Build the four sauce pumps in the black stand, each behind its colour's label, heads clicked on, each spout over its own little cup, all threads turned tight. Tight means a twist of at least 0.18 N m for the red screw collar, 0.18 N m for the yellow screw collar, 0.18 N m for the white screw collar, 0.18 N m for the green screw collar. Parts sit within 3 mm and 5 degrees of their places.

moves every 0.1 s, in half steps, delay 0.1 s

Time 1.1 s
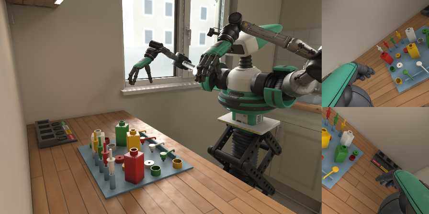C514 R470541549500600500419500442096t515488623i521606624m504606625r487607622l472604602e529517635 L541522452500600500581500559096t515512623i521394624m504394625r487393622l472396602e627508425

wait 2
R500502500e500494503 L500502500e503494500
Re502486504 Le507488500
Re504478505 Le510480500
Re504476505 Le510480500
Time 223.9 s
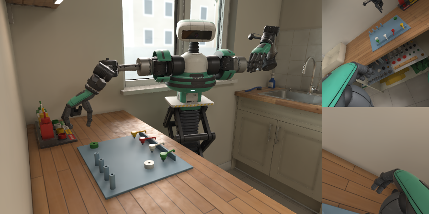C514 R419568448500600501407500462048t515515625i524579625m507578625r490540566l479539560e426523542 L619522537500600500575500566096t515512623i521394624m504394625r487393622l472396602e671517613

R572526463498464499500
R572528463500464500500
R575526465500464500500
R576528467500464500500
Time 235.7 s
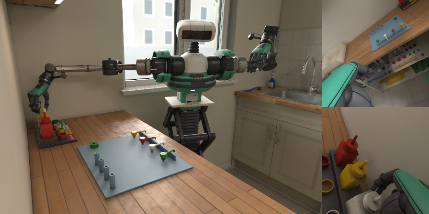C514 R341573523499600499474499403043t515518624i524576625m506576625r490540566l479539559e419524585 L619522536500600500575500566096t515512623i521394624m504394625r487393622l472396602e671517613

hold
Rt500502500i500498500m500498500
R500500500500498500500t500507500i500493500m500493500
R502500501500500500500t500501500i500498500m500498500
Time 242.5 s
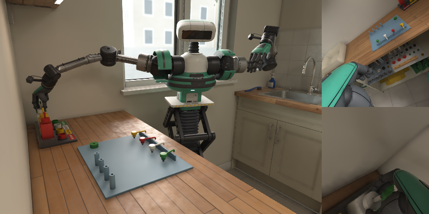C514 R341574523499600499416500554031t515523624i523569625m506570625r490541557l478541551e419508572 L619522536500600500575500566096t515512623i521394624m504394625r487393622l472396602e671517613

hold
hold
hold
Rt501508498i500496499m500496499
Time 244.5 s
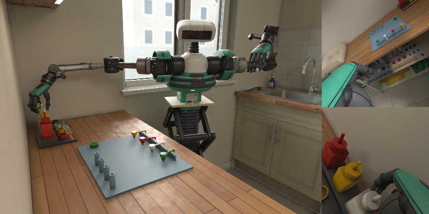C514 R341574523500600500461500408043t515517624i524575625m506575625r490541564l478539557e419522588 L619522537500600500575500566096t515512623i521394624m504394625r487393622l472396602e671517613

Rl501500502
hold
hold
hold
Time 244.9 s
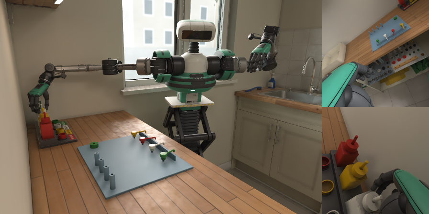C514 R341573523500600499474499403043t515517624i524575625m506575625r490541566l479539559e419524584 L619522537500600500575500566096t515512623i521394624m504394625r487393622l472396602e671517613

hold
R499502502
hold
hold
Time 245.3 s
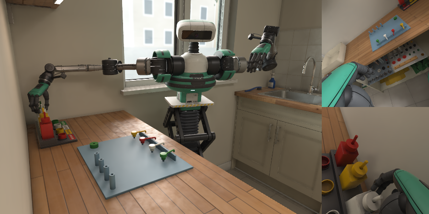C514 R341574523500600499474499403043t515517624i524575625m506575625r490541566l479539560e419524584 L619522536500600500575500566096t515512623i521394624m504394625r487393622l472396602e671517613

Rt500501500i500499500m500499500
R500500500500498500500t500507500i500494500m500495500
Rt500511500i500495500
R500500500500500500500t500505500i500495500m500495500
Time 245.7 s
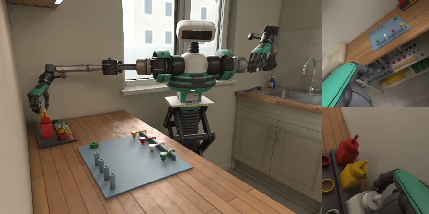C514 R341574523499600499475499403036t515521624i524572625m506573625r490541566l479539560e419524584 L619522537500600500575500566096t515512623i521394624m504394625r487393622l472396602e671517613

R500498500500506500500t500499500i500499500m500495500
R500498500500518500500t500502500m500499500
R500500500500532500500t501508498i499497499m500499499l500500499
R499500502500554500500t501513497i499495499m500498498r500500497l500500497
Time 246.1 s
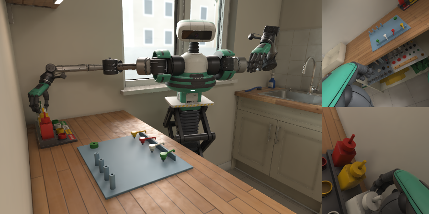C514 R341574523500600500466499406033t514522625i524571626m506570626r490541566l479539560e419523586 L619522536500600500575500566096t515512623i521394624m504394625r487393622l472396602e671517613

R500498500500572500500t502510498i499496499m500497499
R501496498497580500500t502509498i499495499m500496499r500500497l501500497
R501496498497580500500t502510498i499494499m500495499r500500497l501501498
R500498497498580499500t502511498i499493499l501501498
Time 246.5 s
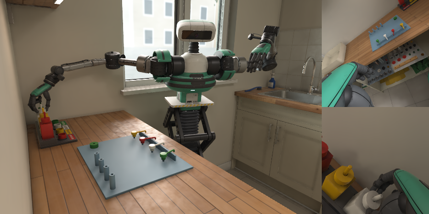C514 R341574523500600500423500436031t514525624i524571625m507570625r490541562l479539556e421514594 L619522537500600500575500566096t515512623i521394624m504394625r487393622l472396602e671517613

R500500497498582499500t502513497m499494498r500500497l500500498
R501500496498590499500l500500498
R500500497498600499500i499493498r500501497l500500498
R498500499500610500500l500501498
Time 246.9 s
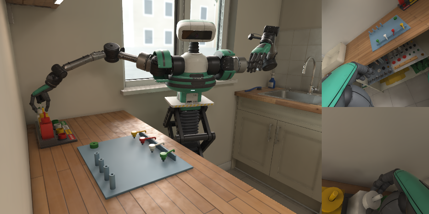C514 R341574523501600499400501495031t514525624i524571626m506570625r490540559l479540554e422503587 L619522537500600500575500566096t515512623i521394624m504394625r487393622l472396602e671517613

R500500500500614500500
R502500501500580500500r499501498l500501499
R502502501500534500500
Rt502511498i500494499m500496499l500501499
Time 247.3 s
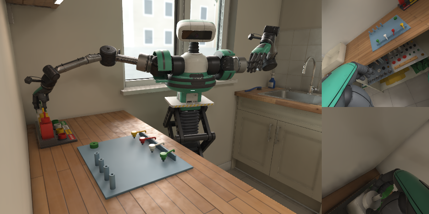C514 R340574523499600499417500556030t514525624i523571625m506569625r490542557l479541552e420507571 L619522536500600500575500566096t515512623i521394624m504394625r487393622l472396602e671517613

Rt502509498i500495499m500497499r500501499
R502498501
hold
hold
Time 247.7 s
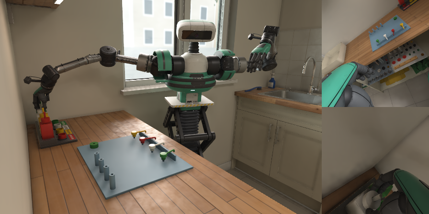C514 R341574523500600499418500557031t515525624i524571625m506570625r490543556l478542551e420507570 L619522537500600500575500566096t515512623i521394624m504394625r487393622l472396602e671517613

Rt501505499i499497499m500498499
R500498500500498500500t500501500i500499500m500499500
R500498500500500500500t500499500i500501500m500501500
R500498500500496500500t500499500i500502500m500502500
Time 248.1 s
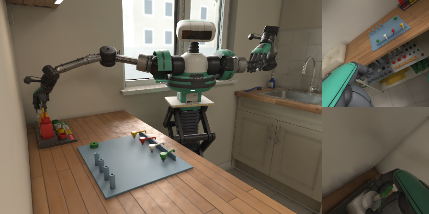C514 R341574523500600499418500557033t515523624i524572625m506570625r490543556l478542551e420507570 L619522537500600500575500566096t515512623i521394624m504394625r487393622l472396602e671517613

R500498500500460500500t500498500i500502500m500503500
R500496500500418500500t500498500i500503500m500503500
R500496503500400500500t500496500i500503500m500503500
R502498504502398501500i500502500e509494579
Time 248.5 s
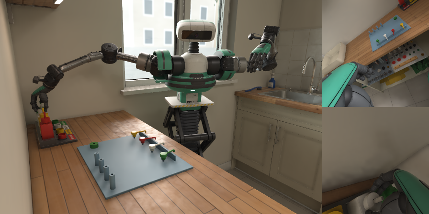C514 R341574522500600499402500521038t514521624i524575625m506574625r490543556l478542551e420503577 L619522536500600500575500566096t515512623i521394624m504394625r487393622l472396602e671517613

R500500503502404501500
R499502502500412500500r500499502l500499501
R497502500500418500500r500499504l500498504
R500502500499420502500m500501500l501497504
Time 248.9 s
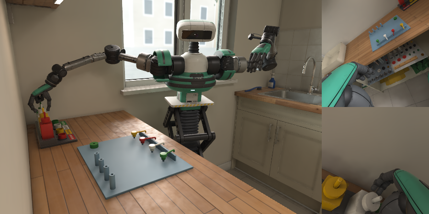C514 R341574523500600500411500454042t514519624i524576625m506575625r490542557l478541552e422505591 L619522537500600500575500566096t515512623i521394624m504394625r487393622l472396602e671517614

R502500501499420502500r500499506l501499505
R500500503500418500500t501499500r500500504
R500502500501414498500r500500503l500500503
R501502498500434500500r500500502
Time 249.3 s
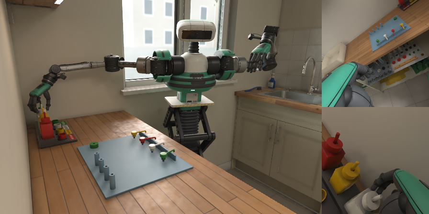C514 R341574523500600500453500412043t515518624i524576625m506576625r490541563l479540557e420519592 L619522537500600500575500566096t515512623i521394624m504394625r487393622l472396602e671517614

R501500498499468502500r500500502l500500502
hold
R502498501r500499501
Rr500499501
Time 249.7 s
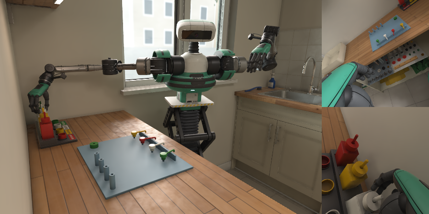C514 R341574523500600499474499403043t515518624i524576625m506576625r490541565l478539559e419523585 L619522536500600500575500566096t515512623i521394624m504394625r487393622l472396602e671517613

hold
R498500499t500503500i500497500m500497500
Rt500509500i500491500m500491500
R500498500500498500500t500502500i500499500m501500500
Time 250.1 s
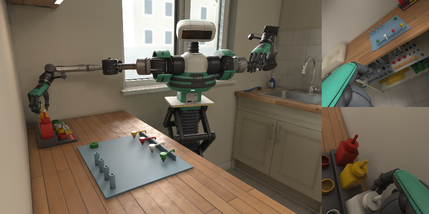C514 R341574523500600499474499403040t515519624i524574625m506574625r490540566l478539559e419523584 L619522536500600500575500566096t515512623i521394624m504394625r487393622l472396602e671517613

R500498500500500500500t500506499i499498499m500498499r500500499l501500499
R500500500500506500500t501510498i499497499m500497499r500500497l501500497
R500500500500520500500t501513498i499493499m500493499
R500500500500534500500m500494499r500500497l501500497
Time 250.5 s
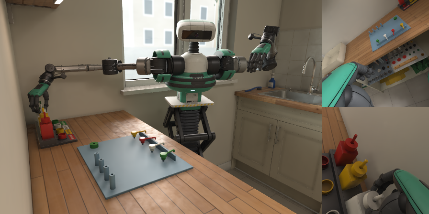C514 R341574523500600499471499404032t515524624i523571625m506572625r490540564l479539558e419523585 L619522536500600500575500566096t515512623i521394624m504394625r487393622l472396602e671517613

R499498502500554500500t501511498i500493499r500500497
R499498502500572500500t501512497m500494498l500500498
R500498500500580500500r500500497l500500498
R501498498497582500500i499494499l500500498
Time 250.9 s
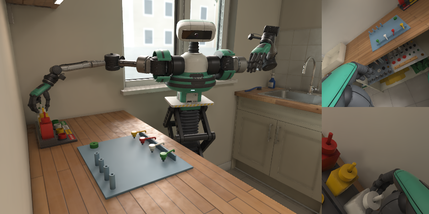C514 R341574523500600500433500426031t515524624i524570625m506571625r490540561l479540555e421517593 L619522537500600500575500566096t515512623i521394624m504394625r487393622l472396602e671517613

R501498496497580500500r500501497l500501498
R500498497498582499500
R500500497498592499500
R500500497498602499500t503512497r499501499l500501498
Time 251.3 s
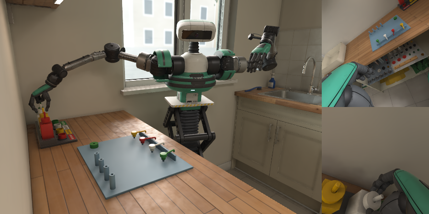C514 R341574523500600500402500478031t514524624i524570625m506571625r490541558l479541553e422503589 L619522537500600500575500566096t515512623i521394624m504394625r487393622l472396602e671517613

R500500497498610499500
R500500500498612499500
R502502501500576500500r500501499
R503502500501530498500
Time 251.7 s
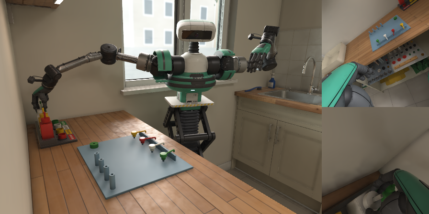C514 R340574523500600498415501552031t515524624i524570625m506571625r490542557l478541551e420504573 L619522536500600500575500566096t515512623i521394624m504394625r487393622l472396602e671517614

R502498501
hold
hold
hold
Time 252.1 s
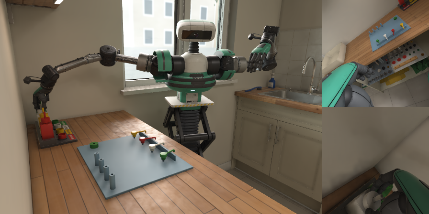C514 R341574523500600499418501557031t515524624i524570625m506571625r490542556l478541551e420507569 L619522537500600500575500566096t515512623i521394624m504394625r487393622l472396602e671517613

hold
R501498498
hold
hold
Rt502510498i499495499m500495499
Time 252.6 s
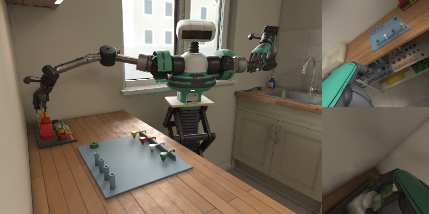C514 R341574523500600499418501557031t515524624i524570625m506571625r490542556l478541551e420507569 L619522537500600500575500566096t515512623i521394624m504394625r487393622l472396602e671517613

Rt501504500i500498500m500498500
Rt500499500i500501500m500501500
R500498500500496500500t500499500i500501500m500501500
R500498500500460500500t500499500i500502500m500502500
R500496500502418501500t500498500i500502500m500502500
R500496503500398503500t500497500i500504500m500503500
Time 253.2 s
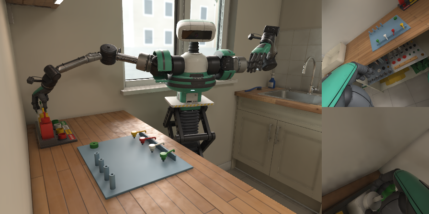C514 R341574522500600500408501539035t515522624i524572626m506573625r490542556l478541551e420505572 L619522536500600500575500566096t515512623i521394624m504394625r487393622l472396602e671517613

R502498504500398500500
R500500503500406500500
R500500500499414502500
R497500500499418502500t500499500r500500503l500500502
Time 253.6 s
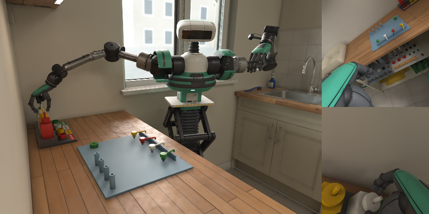C514 R341574523500600500405500468041t515519624i524576626m506575625r490542556l478541551e422501587 L619522537500600500575500566096t515512623i521394624m504394625r487393622l472396602e671517613

R499500502500420500500r500499504l500499503
R500502503500420500500t500499500r500499503l501498506
R502502501500416500500r500497504
R500502500500414500500t500499500r500498504l501499504
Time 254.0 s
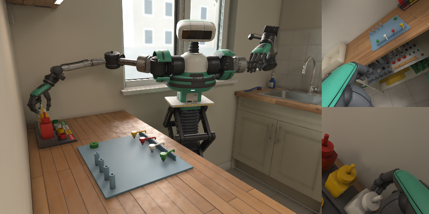C514 R341574523500600500440500420042t515519624i524576626m506575625r490541560l479540555e421514594 L619522537500600500575500566096t515512623i521394624m504394625r487393622l472396602e671517613

R500500497500434500500l500500502
R501500498500468500500r500500502l500500502
R502500501502492501500r500500502
R500498503i499500500
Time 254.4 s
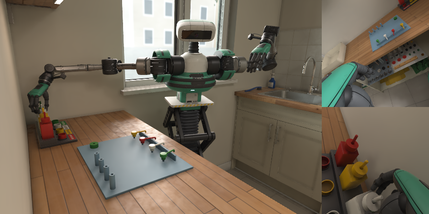C514 R341574522500600499474499403043t515518624i524576626m506575625r490539564l479539559e419523584 L619522536500600500575500566096t515512623i521394624m504394625r487393622l472396602e671517614

Rt500501500i499499500r500501502l500500501
R500500500500500500500t500506500i500494500m500494500
R498500499500498500500t500510500m500490500
R500500500500500500500t500505500i500494500m500495500
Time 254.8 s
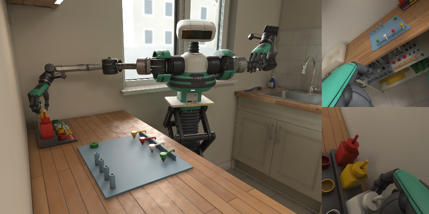C514 R341574523500600500474500403036t515521624i524572626m506572625r490540566l478539560e419523584 L619522537500600500575500566096t515512623i521394624m504394625r487393622l472396602e671517614

R500500500500504500500t500499500i500498500
R500500500500512500500t500505499i499497499m500498499r500500499l501500499
R500500500500524500500t501511498i499495499m500496499r500500497l501500497
R499498502500544500500t502515497i499494499m500495498
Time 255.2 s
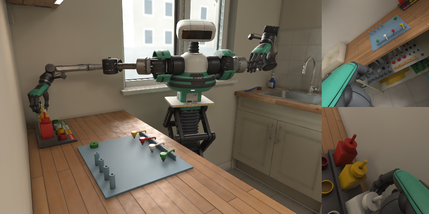C514 R341574523500600500468500405033t515522625i524570625m507569625r490540566l479539559e419522585 L619522537500600500575500566096t515512623i521394624m504394625r487393622l472396602e671517613

R499498502500566500500r500500497l501500497
R500498500499578502500i499492498m499493498r500500497l501500498
R501498498497580500500r500500497l500500498
R501496496497580500500r500500497l500500498
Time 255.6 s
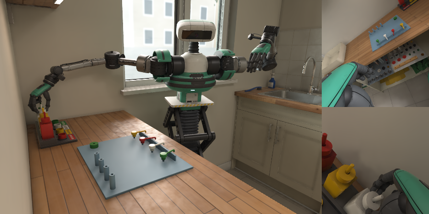C514 R341574523500600500427500431031t515524624i524570626m506569625r490540562l479539556e421514594 L619522537500600500575500566096t515512623i521394624m504394625r487393622l472396602e671517613

R501496496497580500500
R501500496498586499500r500501497l500501498
R498500499498594499500
R498500499498602499500
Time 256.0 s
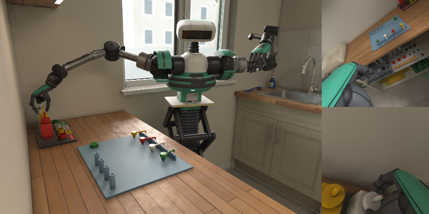C514 R341574523500600500401500487031t515523624i524570625m506569625r490540559l479540553e422500587 L619522537500600500575500566096t515512623i521394624m504394625r487393622l472396602e671517613

R498500499498612499500r500501498l500501498
R500500500500600500500
R503502500500556500500
Rr499502499l500501499
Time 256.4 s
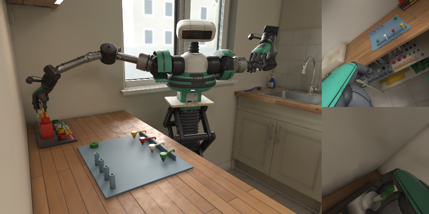C514 R341574523499600499416500555031t515523624i524570625m506569625r491541556l478541551e420504571 L619522536500600500575500566096t515512623i521394624m504394625r487393622l472396602e671517614

hold
hold
R500498500500502500500
hold
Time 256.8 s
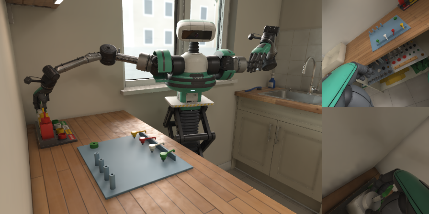C514 R341574523500600499418500557031t515523624i524570625m506569625r490543556l478542550e420505569 L619522537500600500575500566096t515512623i521394624m504394625r487393622l472396602e671517613

hold
hold
R500498503500498500500t501512498i499494499m500495499
Rt500505499i500497499m500498499
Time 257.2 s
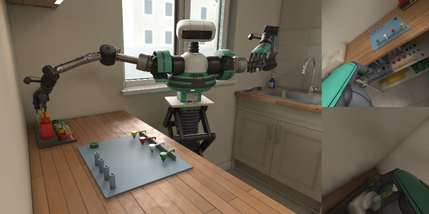C514 R341574523500600499418500557031t515523624i524570625m506569625r490543556l478542550e420505569 L619522536500600500575500566096t515512623i521394624m504394625r487393622l472396602e671517613

R500498500500502500500t500499500i500501500m500501500
R500500497500496500500t500499500i500501500m500501500
R498498499500458500500t500499500i500502500m500502500
R499496502500418500500t500498500i500502500m500502500
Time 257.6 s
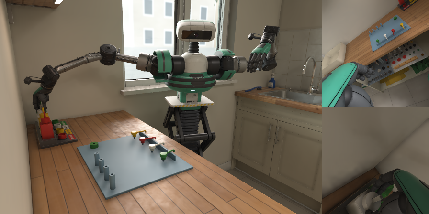C514 R341575522500600499415500553034t514522625i524571626m506570625r490543556l478542550e420505569 L619522536500600500575500566096t515512623i521394624m504394625r487393622l472396602e671517613

R502496504500398500500t500496500i500504500m500505500
R503498502500396500500i500504500m500505500r500499502l500499501
R502500501502406501500r500498506l501498505
R500502500502416501500r500498505l501497505
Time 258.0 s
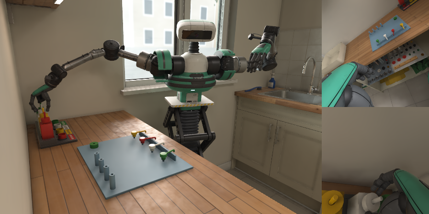C514 R341574523500600500401500483042t514518625i524575626m506575625r490542557l478541551e422499584 L619522537500600500575500566096t515512623i521394624m504394625r487393622l472396602e671517613

R499502502500420500500r500497505l501498506
R499502502500420500500r500498503
R499502502499424502500r500499503l500501503
R500502500497448500500l500500502
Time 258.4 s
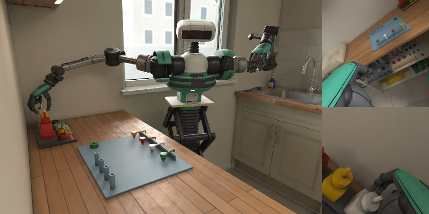C514 R341574523500600500428500430044t514518625i524576626m506576625r490539563l479539558e421509593 L619522537500600500575500566096t515512623i521394624m504394625r487393622l472396602e671517613

R501500498500478500500
R503500500500494500500r500501501
Rr500501501
Rr500501501
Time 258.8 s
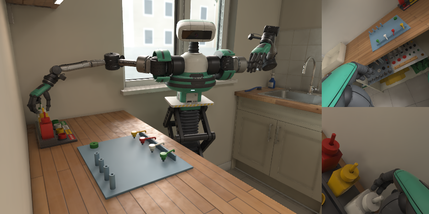C514 R341574523500600499441499419044t514517625i524576626m506576625r490540565l478539559e421516593 L619522536500600500575500566096t515512623i521394624m504394625r487393622l472396602e671517614

hold
hold
hold
R499500502
hold
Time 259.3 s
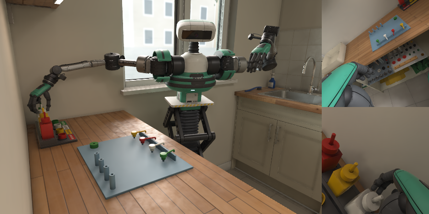C514 R341574523500600499441499419044t514517625i524576626m506576625r490540566l478539559e421516593 L619522537500600500575500566096t515512623i521394624m504394625r487393622l472396602e671517613

hold
Rt501502500i500498500m500498500
R500500500502498501500t501508500i500492500m500492500
R500498500502500501500t500502500i500498500m500498500
R500498500500506500500t500506499i500497499m500497499r500500499l501500499
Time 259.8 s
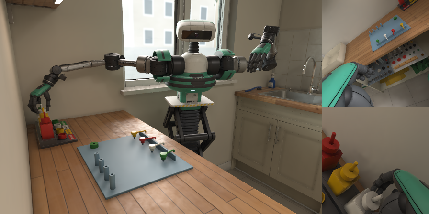C514 R341574523499600500442499419035t515522625i524571626m506572626r490540566l478539559e421516593 L619522537500600500575500566096t515512623i521394624m504394625r487393622l472396602e671517613

R500498500498518499500t501510498i499496499m500496499r500500497l501500497
R500500500498532499500t501515497i499493499m500493498
R500498500500552500500t501512498i499493499r500500497l501500497
R500498500500568500500i499492499r500500497l501501497
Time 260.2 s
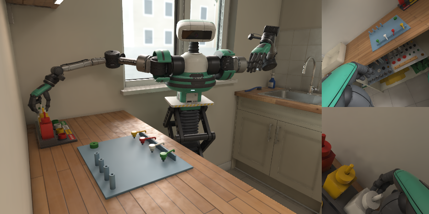C514 R341574523500600499428499431031t514525624i524571625m506570625r490540563l479539557e421512594 L619522537500600500575500566096t515512623i521394624m504394625r487393622l472396602e671517613

R500498497500576500500t502510498i499493499m500496499e507438463
R501498496498582499500t502511498m500495499r500500497l500500498
R500500497498588499500t502512497r500501497l500500498
R498500499498592499500l500500498
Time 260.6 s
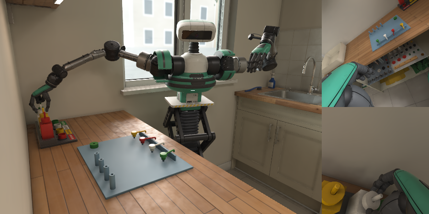C514 R341574523500600499402500482031t514524624i523571626m506570625r490540559l479539554e422500587 L619522537500600500575500566096t515512623i521394624m504394625r487393622l472396602e671517613

R500500500499576502500r500501498l500501498
R500500500500540500500
hold
R500500500500502500500t502510498m500496498r499501499l500501499
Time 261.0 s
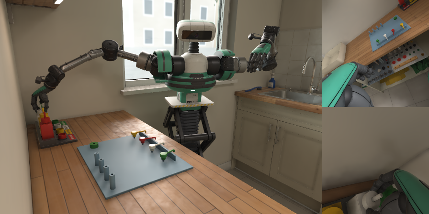C514 R341575523500600499403500525031t514525624i523571626m506570625r490541557l479540552e422499577 L619522536500600500575500566096t515512623i521394624m504394625r487393622l472396602e671517613

Rt502508499i500495499m500497499
Rr500501499
Rr500502499l500501500
Rt501505499i499497499m500498499r500501500
R500500500500498500500t500501500i499500500m500499500r500499500l500499500
Rt500499500i500501500m500501500l500499500
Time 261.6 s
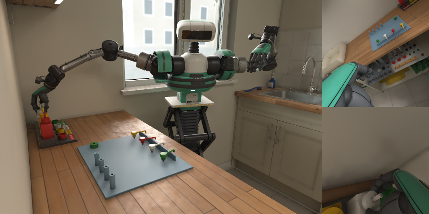C514 R341575523500600499403500525031t515524624i524571626m506570625r490543556l478542551e421499576 L619522537500600500575500566096t515512623i521394624m504394625r487393622l472396602e671517613

R500500500500502500500t500499500i500502500m500502500
R500498500500486500500t500498500i500502500m500503500
R500498500500446500500t500497500i500503500m500503500
R500498500500418500500t500496500i500504500m500503500
